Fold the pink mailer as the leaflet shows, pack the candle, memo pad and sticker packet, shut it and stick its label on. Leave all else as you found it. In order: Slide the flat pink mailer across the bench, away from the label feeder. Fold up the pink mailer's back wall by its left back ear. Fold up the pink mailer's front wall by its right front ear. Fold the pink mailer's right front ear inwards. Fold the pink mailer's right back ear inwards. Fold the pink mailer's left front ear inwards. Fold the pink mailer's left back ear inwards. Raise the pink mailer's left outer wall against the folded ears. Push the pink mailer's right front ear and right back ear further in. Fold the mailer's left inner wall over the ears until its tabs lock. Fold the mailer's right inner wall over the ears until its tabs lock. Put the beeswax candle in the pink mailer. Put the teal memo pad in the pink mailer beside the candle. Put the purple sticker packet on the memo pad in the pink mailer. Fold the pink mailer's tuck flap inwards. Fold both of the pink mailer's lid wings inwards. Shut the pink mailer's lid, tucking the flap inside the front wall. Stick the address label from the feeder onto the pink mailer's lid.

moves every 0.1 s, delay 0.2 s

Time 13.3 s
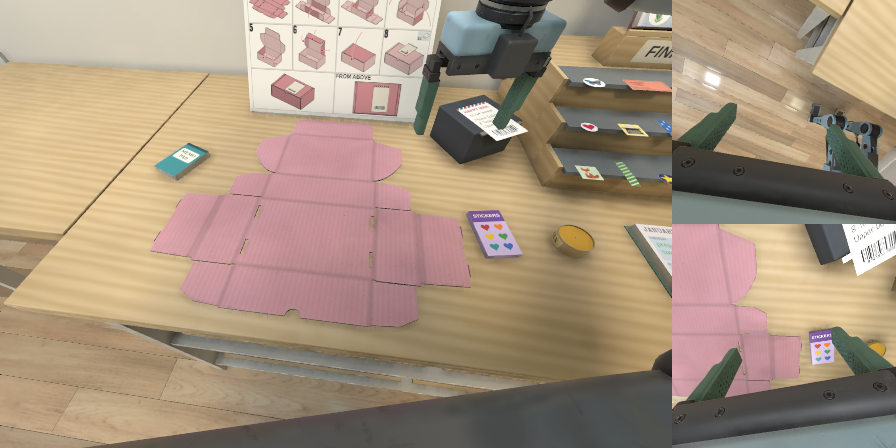C554 R548560333499600500600501508110e608516286 L371550273499600501600501509110e368502196

hold
B498502498
B492507494
B484513488
B476520481
B470526476
B466530472
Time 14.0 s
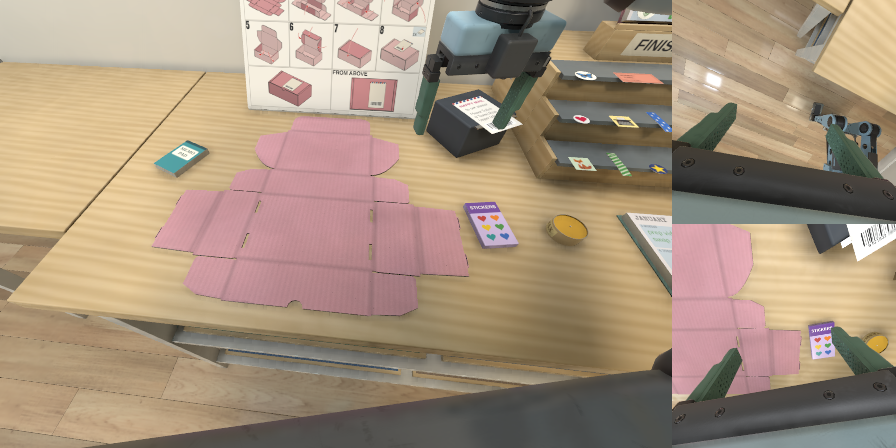C554 R548560333499600500600501508110e608516288 L371549273499600501600501509110e368501196

B463533470
B461535469
B461534469
B462533469
B465530472
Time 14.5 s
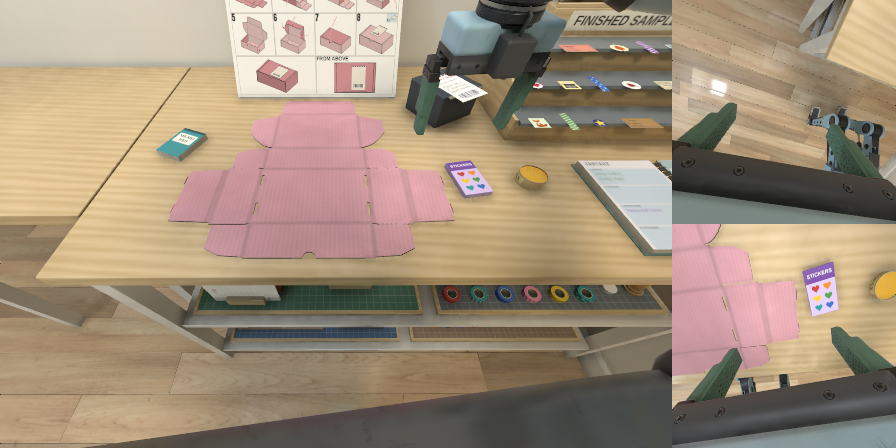C554 R548560333499600500600501508110e608516290 L371550273499600501600501509110e369502197

B470526476
B477521481
B483515486
B491508492
hold
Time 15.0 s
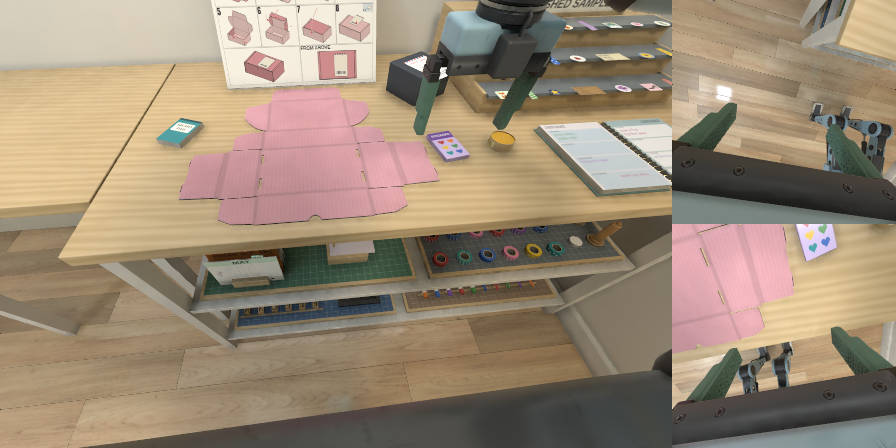C554 R548560333499600500600501508110e608516288 L371550273499600501600501509110e369502197

hold
hold
hold
hold
hold
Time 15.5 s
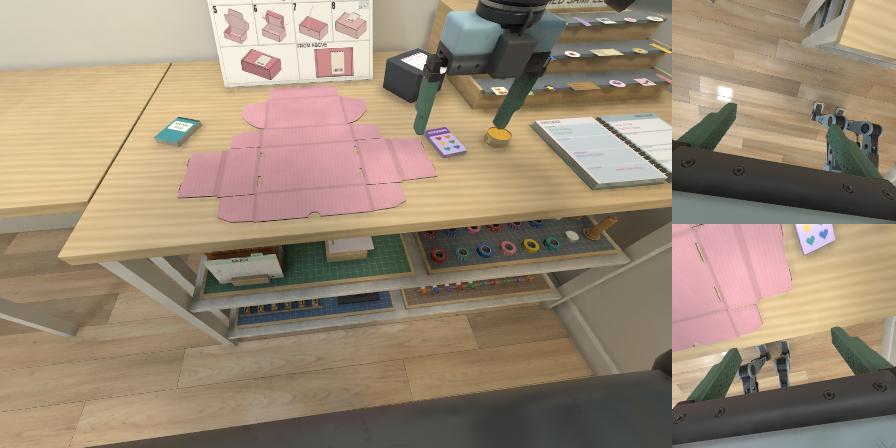C554 R548560333499600500600501508110e608516286 L371550273499600501600501509110e368502196

L499501501
L498502503501500502500
L497503504502500503500
L495503506503500504500
L494504508504500505500
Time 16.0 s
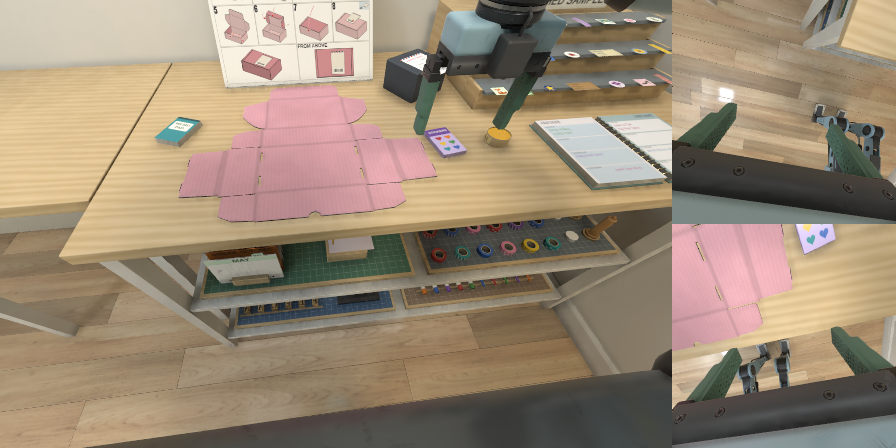C554 R548560333499600500600501508110e608516286 L370550274498600502600502509110e368502196

L493505510505501507500
L491505512506501508500
L491504514507501509500
L491504516508502509500
L490504518509503510500
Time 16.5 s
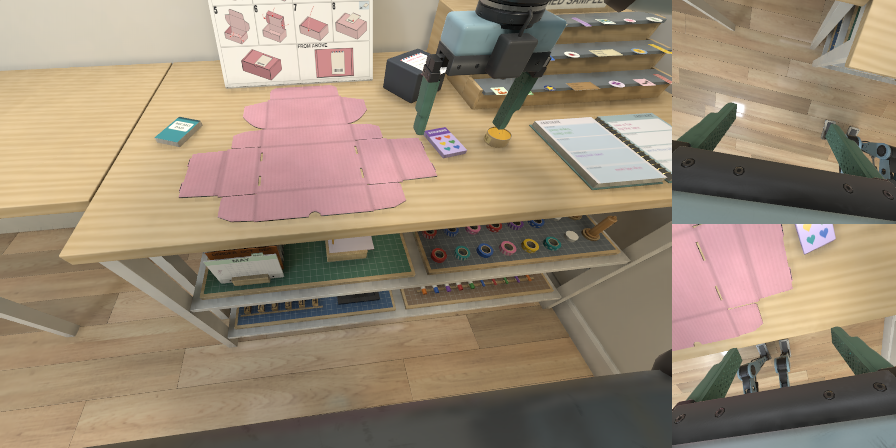C554 R548560333499600500600501508110e608516286 L366552279486598511599513509110e368502197

L491503521510504511500
L492501523511506512500e500500502
L494499525512508512500e500500501
L497497527513509511500e499501501
L501496529514511511500e498503501
